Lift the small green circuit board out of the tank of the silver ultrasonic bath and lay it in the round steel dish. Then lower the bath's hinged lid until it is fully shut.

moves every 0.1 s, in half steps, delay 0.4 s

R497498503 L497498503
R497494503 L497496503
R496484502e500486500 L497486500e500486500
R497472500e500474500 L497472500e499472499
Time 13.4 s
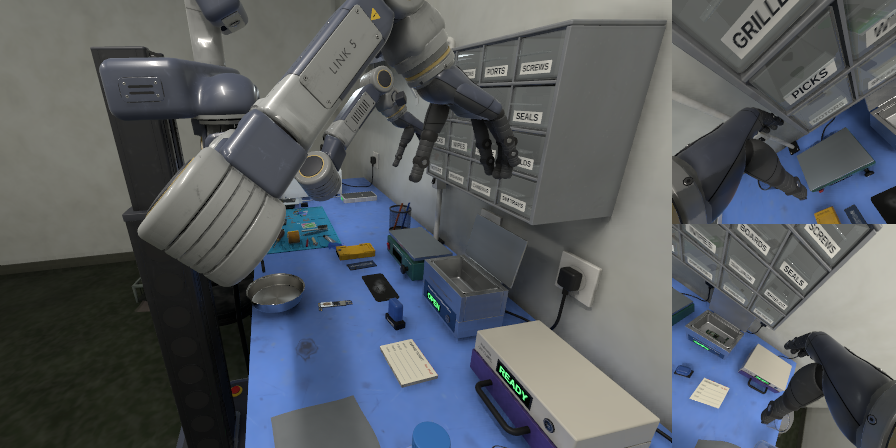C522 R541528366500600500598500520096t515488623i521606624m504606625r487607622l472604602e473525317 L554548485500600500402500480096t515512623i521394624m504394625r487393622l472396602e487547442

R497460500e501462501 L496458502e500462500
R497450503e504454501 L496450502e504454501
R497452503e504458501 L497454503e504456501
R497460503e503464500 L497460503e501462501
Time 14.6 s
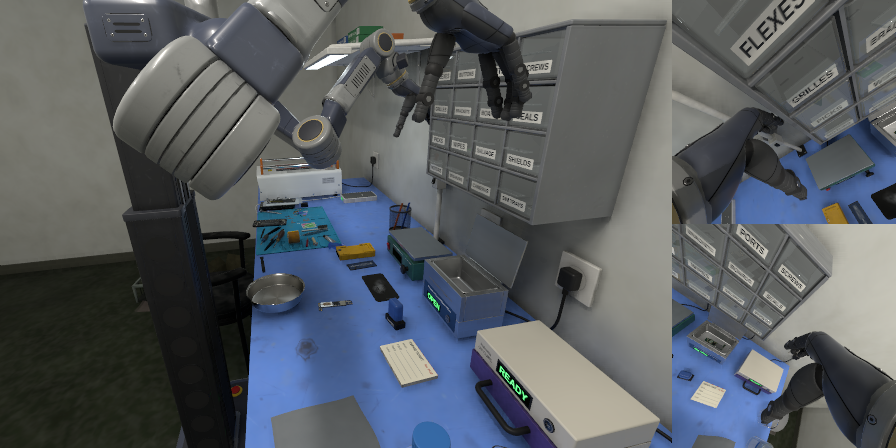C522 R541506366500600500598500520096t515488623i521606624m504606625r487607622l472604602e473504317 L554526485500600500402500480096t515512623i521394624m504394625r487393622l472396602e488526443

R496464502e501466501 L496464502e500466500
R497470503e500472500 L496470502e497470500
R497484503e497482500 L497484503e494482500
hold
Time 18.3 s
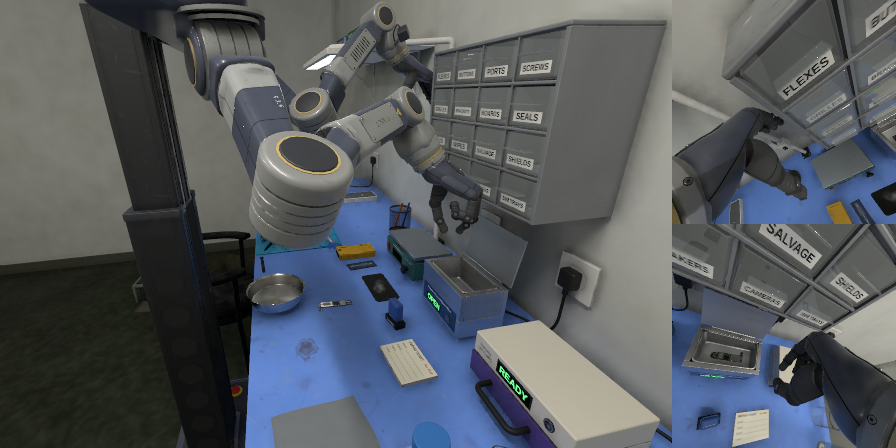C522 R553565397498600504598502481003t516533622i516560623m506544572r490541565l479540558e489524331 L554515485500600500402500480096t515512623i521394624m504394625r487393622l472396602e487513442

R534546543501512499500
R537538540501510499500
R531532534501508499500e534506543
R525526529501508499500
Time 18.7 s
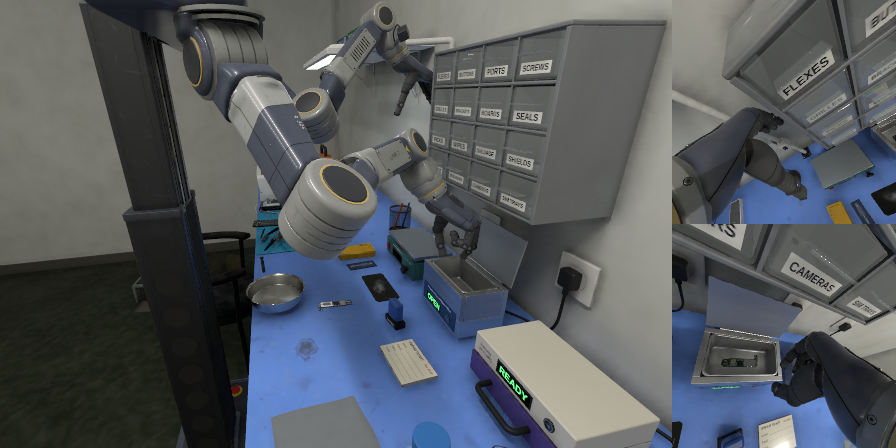C522 R559582407498600505595503470014t515526625i515567625m506543575r490540566l479539559e495533341 L554515485500600500402500480096t515512623i521394624m504394625r487393622l472396602e487513442

R516516518
R503506508500502500500
hold
hold
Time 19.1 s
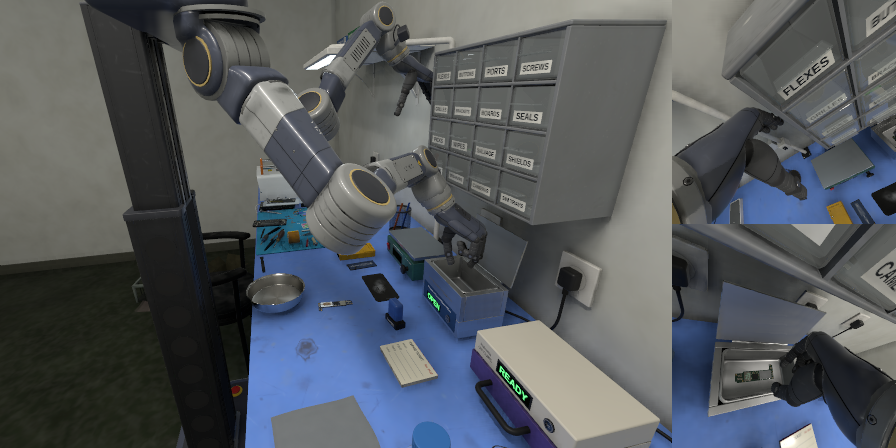C522 R567591415499600506593503464014t515526625i515567625m506543575r490540566l479539559e502537352 L554515485500600500402500480096t515512623i521394624m504394625r487393622l472396602e487513442

hold
hold
hold
R497496503
hold
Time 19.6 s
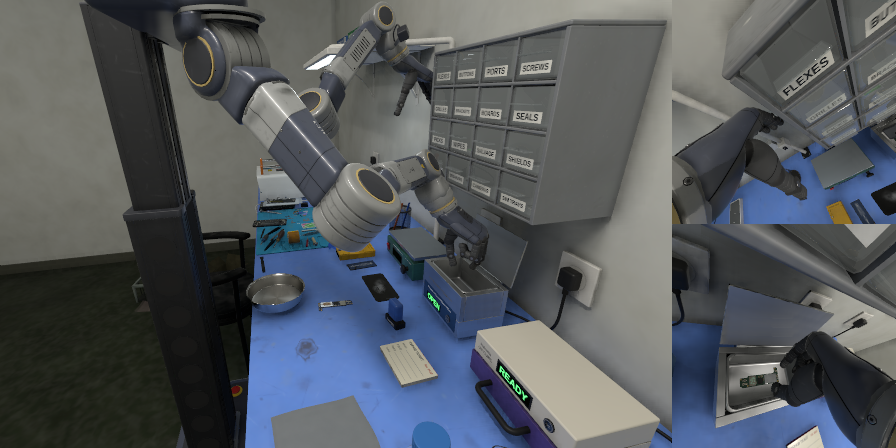C522 R569593417499600506592503462014t515526625i515567625m506543575r490540566l479539559e504537355 L554515485500600500402500480096t515512623i521394624m504394625r487393622l472396602e487513442

hold
R497500500
R500512500500506500500
R501524501497512500500
R503534503497516500500
R503542503499516501500
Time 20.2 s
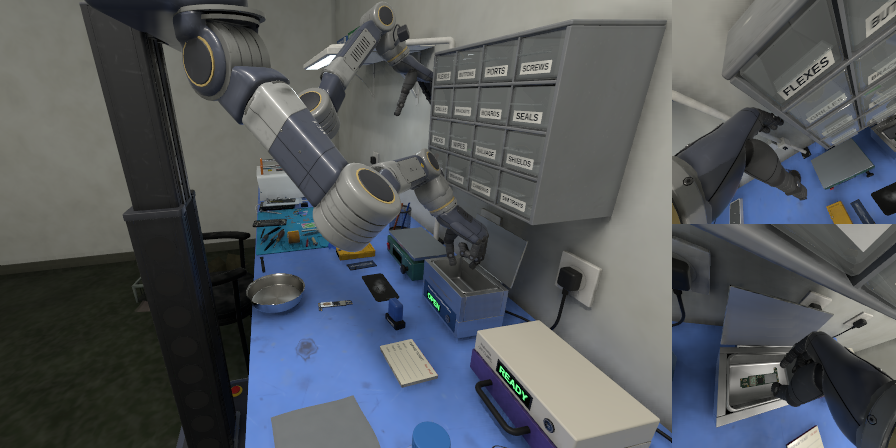C522 R568592417499600506592503462014t515526625i515567625m506543575r490540566l479539559e505537355 L554515485500600500402500480096t515512623i521394624m504394625r487393622l472396602e487513442

R500546503499510501500e504510523
R500546503499506499500e502506518
R499538501
R497530500
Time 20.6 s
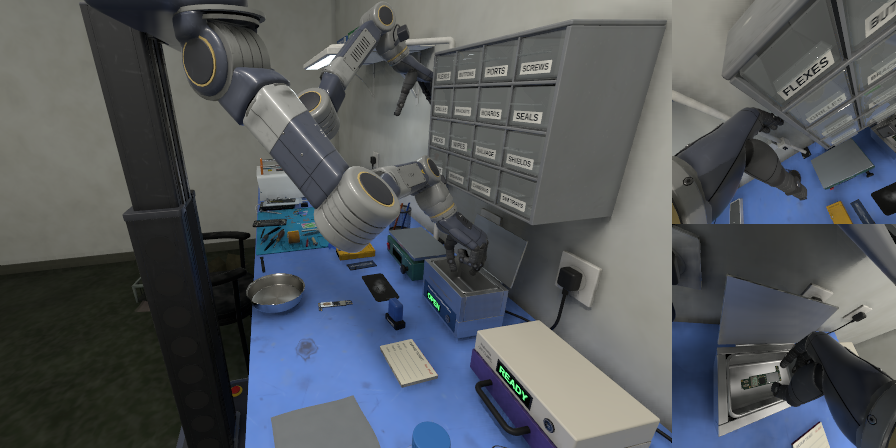C522 R569597417499600505589503455014t515526625i515567625m506543575r490540566l479539559e505539359 L554515485500600500402500480096t515512623i521394624m504394625r487393622l472396602e487513442

R497522500
R499514501
R499508501
hold
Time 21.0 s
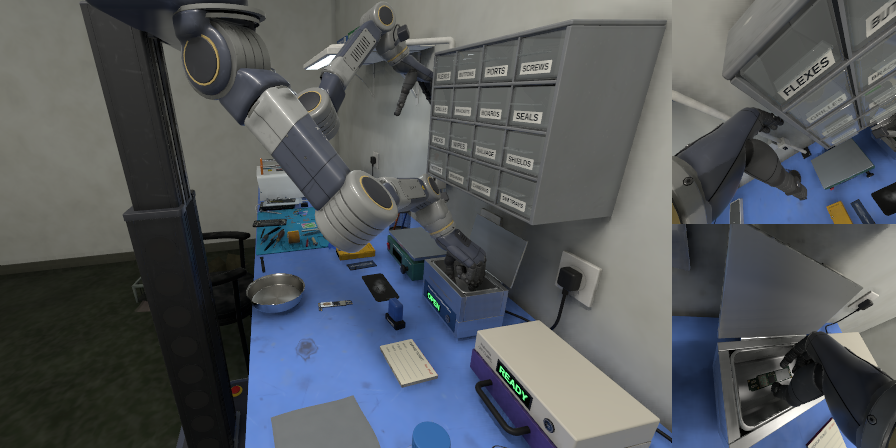C522 R570608417499600504586503450014t515526625i515567625m506543575r490540566l479539559e505541363 L554515485500600500402500480096t515512623i521394624m504394625r487393622l472396602e487513442

L499500501
hold
R497502503500498503500t501506500i500497501
R497502503499492501500t500507500i500496501
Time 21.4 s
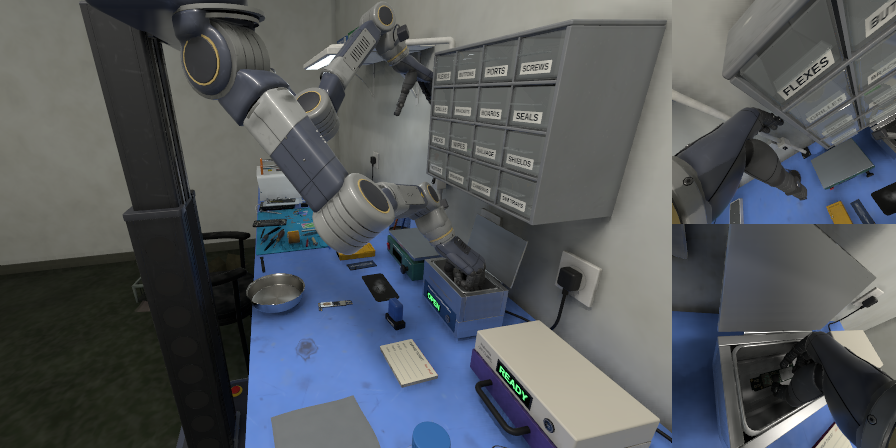C522 R570611417499600504586503450014t515526625i515566625m506543575r490540566l479539559e504543364 L554515485500600500402500480096t515512623i521394624m504394625r487393622l472396602e487513442

R497504503499484501500t500506500i500495500
R494506503497480503500t500505500i501492500
R493506504497480503500t500505500
R494506503497480503500t500506499i501491499
R495508506497480503500t500500499i501489498e507490490
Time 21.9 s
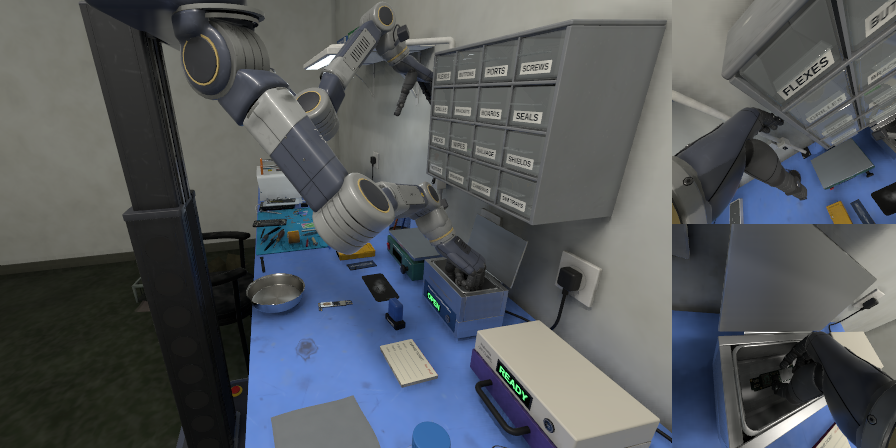C522 R570611417499600504588502452009t515530625i515565626m506543575r490540566l479539559e504542363 L554515485500600500402500480096t515512623i521394624m504394625r487393622l472396602e487513442

R495508506497480503500t501506498i502490497m500500499
R493508504497482506500t502515495i503483494m500500497r500500498l500500498
R493508504499488504500t503523492i504477490r500500497
Rt503525490i504477489m500500497l501500497
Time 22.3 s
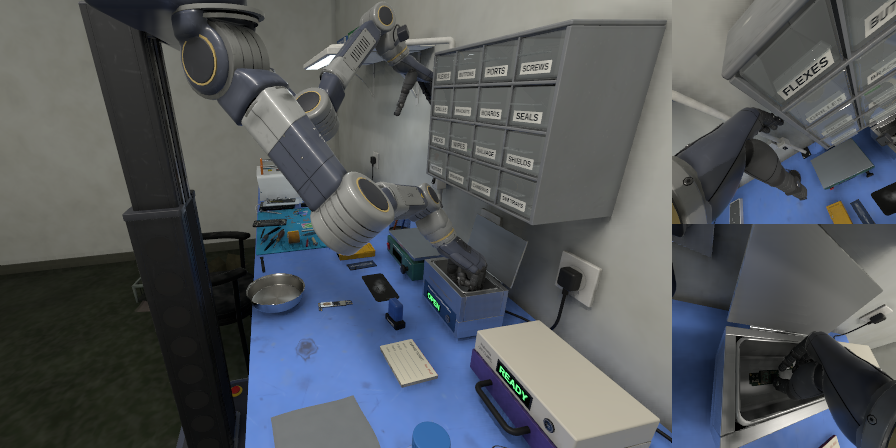C522 R570611417498600501594502467002t515535625i515560627m506543575r490540566l479539559e504540360 L554515485500600500402500480096t515512623i521394624m504394625r487393622l472396602e487513442

Rm500500497r500500497
Rm500500497r500500497l501501498
Rm500500497r500500497l500500498
Rm500500497r500500497l500500498
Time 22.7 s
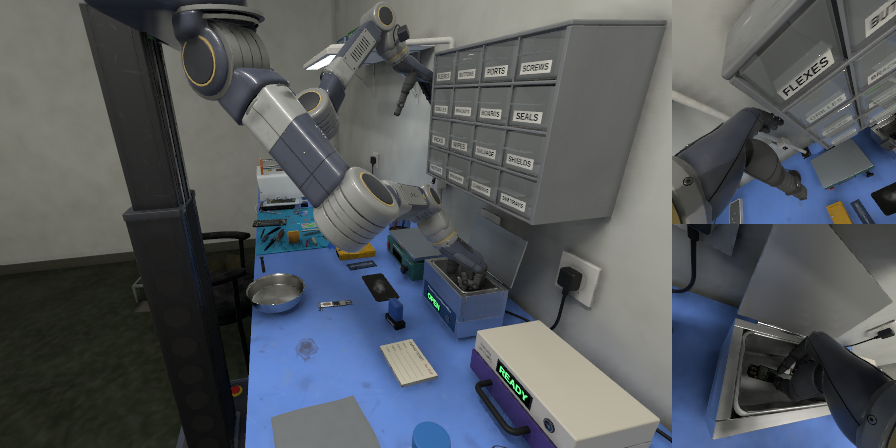C522 R570611417497600498597502477000t515535625i517555626m506543572r490540564l479539558e505539359 L554515485500600500402500480096t515512623i521394624m504394625r487393622l472396602e487513442

hold
Rm500500497r500501497l500501498
hold
hold
